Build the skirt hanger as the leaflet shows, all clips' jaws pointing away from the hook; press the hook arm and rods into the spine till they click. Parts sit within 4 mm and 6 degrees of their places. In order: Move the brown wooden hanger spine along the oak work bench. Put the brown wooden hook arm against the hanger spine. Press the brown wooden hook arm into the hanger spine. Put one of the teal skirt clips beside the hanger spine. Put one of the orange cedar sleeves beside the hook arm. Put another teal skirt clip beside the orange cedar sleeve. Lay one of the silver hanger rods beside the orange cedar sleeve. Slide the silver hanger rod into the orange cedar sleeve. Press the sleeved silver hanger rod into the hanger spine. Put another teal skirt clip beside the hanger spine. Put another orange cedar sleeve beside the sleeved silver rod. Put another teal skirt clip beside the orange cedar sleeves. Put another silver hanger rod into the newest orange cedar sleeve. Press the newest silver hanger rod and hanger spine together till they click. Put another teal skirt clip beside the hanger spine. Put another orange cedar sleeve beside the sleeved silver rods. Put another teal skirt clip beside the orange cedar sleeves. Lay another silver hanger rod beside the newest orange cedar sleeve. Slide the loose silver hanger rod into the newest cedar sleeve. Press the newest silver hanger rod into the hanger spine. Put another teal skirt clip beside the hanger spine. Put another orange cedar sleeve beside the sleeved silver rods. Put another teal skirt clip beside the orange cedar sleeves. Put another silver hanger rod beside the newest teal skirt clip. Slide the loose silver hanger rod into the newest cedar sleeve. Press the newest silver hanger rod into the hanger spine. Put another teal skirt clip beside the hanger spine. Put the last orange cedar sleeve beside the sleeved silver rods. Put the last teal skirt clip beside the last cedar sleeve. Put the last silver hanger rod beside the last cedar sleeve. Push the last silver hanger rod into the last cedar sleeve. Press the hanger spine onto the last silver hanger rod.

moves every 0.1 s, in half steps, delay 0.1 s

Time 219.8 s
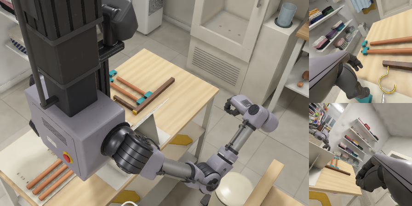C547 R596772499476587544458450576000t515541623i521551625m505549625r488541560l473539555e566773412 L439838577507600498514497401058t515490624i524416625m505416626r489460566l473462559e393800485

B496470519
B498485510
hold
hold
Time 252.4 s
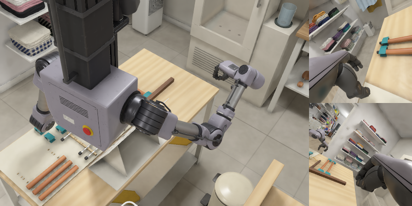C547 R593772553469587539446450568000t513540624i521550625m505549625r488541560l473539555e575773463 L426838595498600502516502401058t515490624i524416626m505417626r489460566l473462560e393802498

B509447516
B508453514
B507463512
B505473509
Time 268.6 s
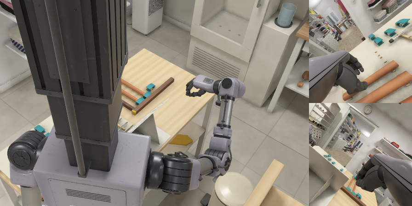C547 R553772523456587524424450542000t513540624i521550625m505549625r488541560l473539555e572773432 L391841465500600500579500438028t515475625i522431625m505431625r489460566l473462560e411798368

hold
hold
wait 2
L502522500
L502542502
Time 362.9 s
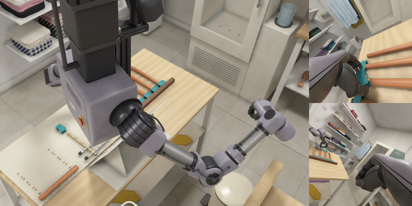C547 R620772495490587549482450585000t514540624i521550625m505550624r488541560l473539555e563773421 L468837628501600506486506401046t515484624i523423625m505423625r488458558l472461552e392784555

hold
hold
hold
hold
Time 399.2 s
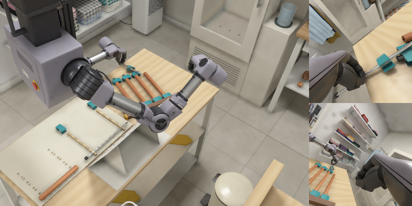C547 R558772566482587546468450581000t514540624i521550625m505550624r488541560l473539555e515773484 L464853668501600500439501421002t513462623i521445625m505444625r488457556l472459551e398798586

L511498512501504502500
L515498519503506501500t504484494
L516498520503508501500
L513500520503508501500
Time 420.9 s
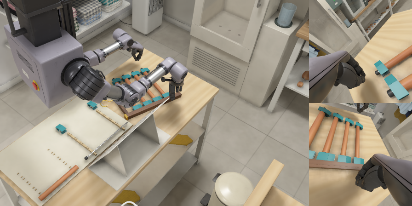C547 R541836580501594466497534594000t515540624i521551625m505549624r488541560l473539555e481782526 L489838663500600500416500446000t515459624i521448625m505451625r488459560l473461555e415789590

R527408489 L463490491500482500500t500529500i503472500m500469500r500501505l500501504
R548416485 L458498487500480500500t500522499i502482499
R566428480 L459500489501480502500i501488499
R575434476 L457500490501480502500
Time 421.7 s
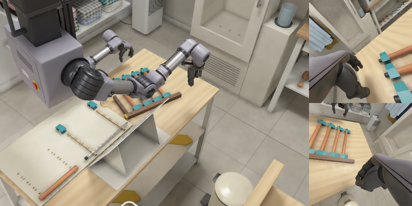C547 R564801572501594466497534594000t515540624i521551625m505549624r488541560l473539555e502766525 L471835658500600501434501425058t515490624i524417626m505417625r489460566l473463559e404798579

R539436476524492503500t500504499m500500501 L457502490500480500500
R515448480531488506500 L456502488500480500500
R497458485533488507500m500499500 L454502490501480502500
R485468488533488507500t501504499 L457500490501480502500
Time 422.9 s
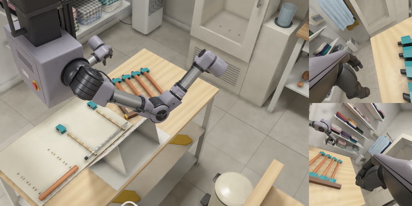C547 R563776566489595529473470591000t515541624i521551625m505549625r488541560l473539555e515772494 L443835651500600502474502404058t515490624i524417626m505417625r489460566l473463559e387804565

R477482494532488508500 L462500490500482500500
R485490496521494505500 L475500495
R494498499507498503500 L492502498501498502500
R499500503
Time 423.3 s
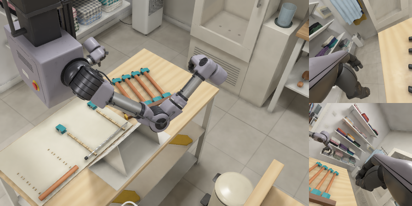C547 R558772565482587546468451581000t515541624i521551625m505549625r488541560l473539555e515773484 L435835649500600502485502401058t515490624i524417626m505417625r489460566l473463559e382805562

hold
B500499500
B500494502
B501485504
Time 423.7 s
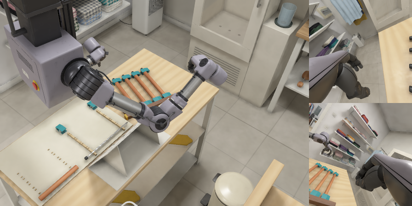C547 R558772566481587546468450580000t515541624i521551625m505549625r488541560l473539555e515773484 L435835649499600503486503401058t515490624i524417626m505417625r489460566l473463559e382805561

L503500498 B503475507
B504465510
B504456513
B505448514
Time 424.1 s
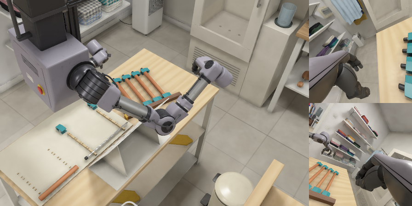C547 R566772561480587546466450580000t515541624i521551625m505549625r488541560l473539555e528773477 L441835642499600503488503401058t515490624i524417626m505417625r489460566l473463559e392805550

B506443516
B507438518
B507436518
B507434518
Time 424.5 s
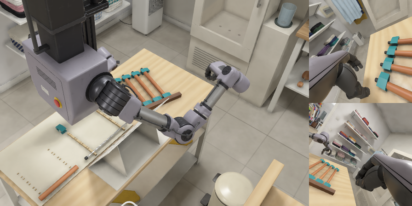C547 R580772553478587545463450578000t515541624i521551625m505549625r488541560l473539555e543773469 L452835628499600503492503400058t515490624i524417626m505417625r489460566l473463559e405805537

B506434519
B506437518
B506441517
B506448515
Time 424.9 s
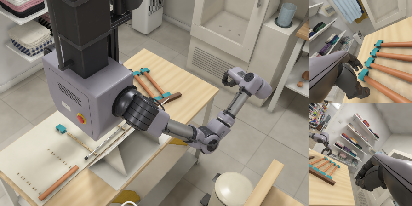C547 R599772543476587544458450576000t515541624i521551625m505549625r488541560l473539555e567773457 L467835611499600503498503400058t515490624i524417626m505417625r489460566l473463559e425805517

B505454513
B503464510
B502472508
B502482505
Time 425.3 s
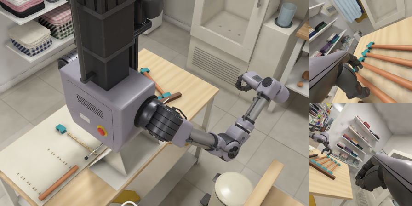C547 R614772537474587543455450574000t515541624i521551625m505549625r488541560l473539555e587773449 L480835599499600503502503400058t515490624i524417626m505417625r489460566l473463559e443805503

B501492502
hold
hold
hold
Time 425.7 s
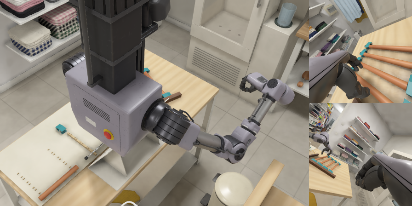C547 R617772536473587542455450574000t515541624i521551625m505549625r488541560l473539555e589773448 L481835597498600503503503400058t515490624i524417626m505417625r489460566l473463559e444805501

hold
hold
hold
L470502487500486500500
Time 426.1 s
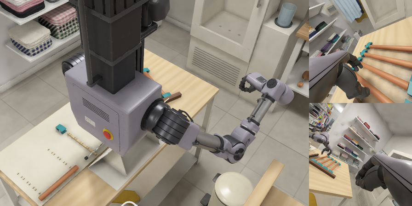C547 R616772536473587542455450574000t515541624i521551625m505549625r488541560l473539555e589773448 L481835597498600503503503400058t515490624i524417626m505417625r489460566l473463559e444805502

L442504473500472500500
L431506467500466500500
L432504469503466501500
L434504470503466501500
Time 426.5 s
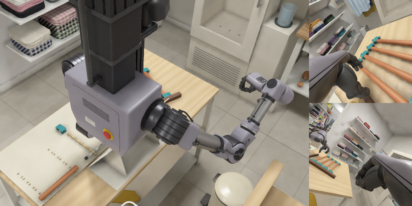C547 R616772536473587542455450574000t515541624i521551625m505549625r488541560l473539555e589773448 L471835592498600503520503402058t515490624i524417626m505417625r489460566l473463559e438805497

L432504469500466500500
L430504470500468500500
L432504471501468502500
L434504470501466502500
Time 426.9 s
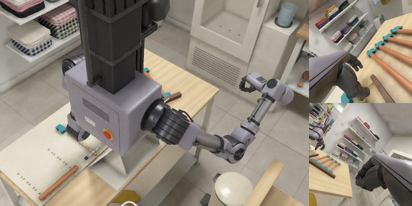C547 R616772536473587542455450574000t515541624i521551625m505549625r488541560l473539555e589773448 L456836585498600503544504410058t515490624i524417626m505417625r489460566l473463559e428804492

L434504470500466500500
L432504471500468500500
L432506471501468502500
L440516472501470502500
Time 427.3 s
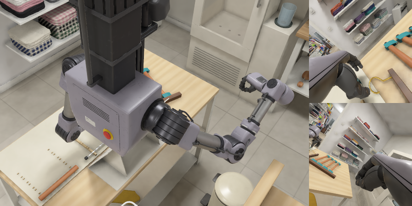C547 R616772536473587542455450574000t515541624i521551625m505549625r488541560l473539555e589773448 L441837579497600503565505424058t515490624i524417626m505417625r489460566l473463559e417802489

L448526477500474500500
L468518488500484500500
L489506496
hold
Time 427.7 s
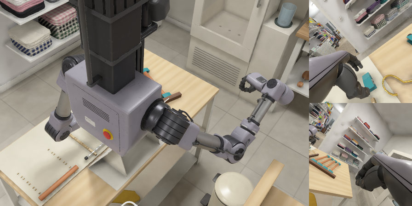C547 R616772536473587542455450574000t515541624i521551625m505549625r488541560l473539555e589773448 L430841574496600504578505438058t515490624i524417626m505417625r489460566l473463559e408799487

hold
hold
hold
hold
L498520501
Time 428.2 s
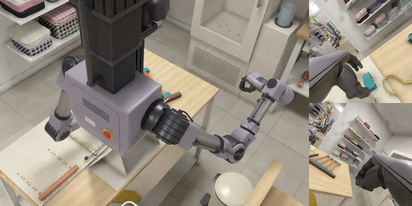C547 R616772536474587542455450574000t515541624i521551625m505549625r488541560l473539555e589773448 L430841574496600503578505438058t515490624i524417626m505417625r489460566l473463559e408799487

L496542502498500501500
L498548501
L499544503
L498526501
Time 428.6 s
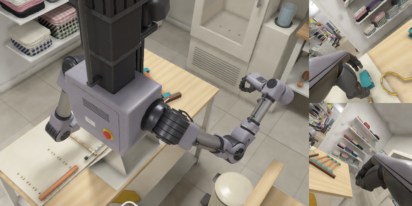C547 R616772536474587542455450574000t515541624i521551625m505549625r488541560l473539555e589773448 L430848574495600502578505438058t515490624i524417626m505417625r489460566l473463559e409800487

hold
hold
hold
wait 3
L499500503
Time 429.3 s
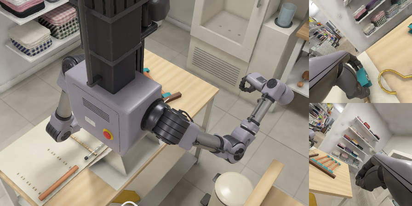C547 R616772536473587542455450574000t515541624i521551625m505549625r488541560l473539555e589773448 L430851574496600503578505438058t515490624i524417626m505417625r489460566l473463559e409800487

hold
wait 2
Lt500497500i500501500m500502500
Lt500493500i500505500m500505500
hold
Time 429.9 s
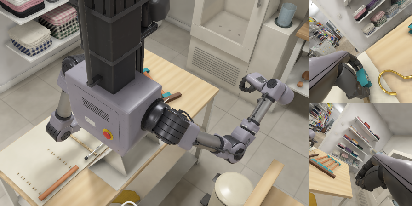C547 R616772536473587542455450574000t515541624i521551625m505549625r488541560l473539555e589773448 L430851574496600503578505438058t515490624i524417626m505417625r489460566l473463559e409800487

Lt500495500i500505500m500505500
Lt500496500i500505500m500505500
Lt500499500i500501500m500501500
Lt501494499i500502499m500502499r500500499l500500499
Lt501492499i500502499r500500497l500500497
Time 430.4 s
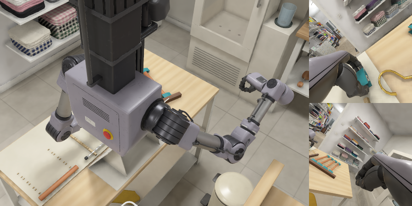C547 R616772536473587542455450574000t515541624i521551625m505549625r488541560l473539555e589773448 L430851574495600503578505438048t515485624i523422626m505422626r489460566l473463559e409800487

L502494499i500504499m500504499
L502466499r500500497
L506438499500502500500t500494500i500505500r500500497l500500498
L523438512500512500500l500500498
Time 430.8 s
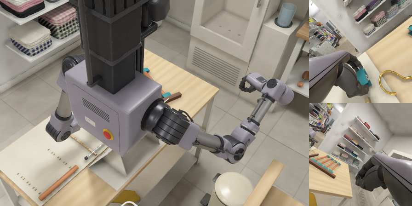C547 R616772536474587542455450574000t515541624i521551625m505549625r488541560l473539555e589773448 L430848574496600503578505438046t515483624i523422625m505422625r489460563l473463557e408800487

L545452524500524500500r500500497l500500498
L559474531500532500500
L564490535500536500500r500499498l500499498
L562500536500536500500
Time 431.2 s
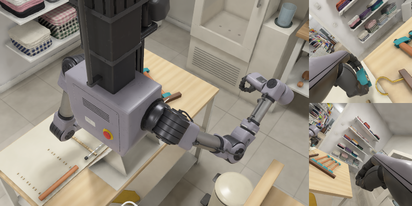C547 R616772536474587542455450574000t515541624i521551625m505549625r488541560l473539555e589773448 L438838579496600503567505426046t515484624i523422625m505422625r489460560l473463554e414802489

L564500537500536500500
L564500537500536500500r500499499l500499499
L562500536502536499500
L562502536501538497500
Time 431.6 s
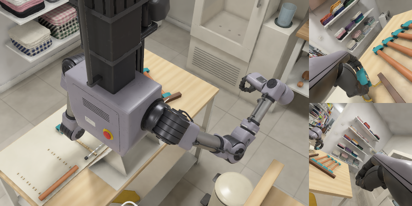C547 R616772536474587542455450574000t515541624i521551625m505549625r488541560l473539555e589773448 L452837587496600504545505411046t515484624i523422625m505422625r488459558l473461553e424804493

L562500536499536498500
L564500537500536500500
L566500536502536499500
L564500535501536497500
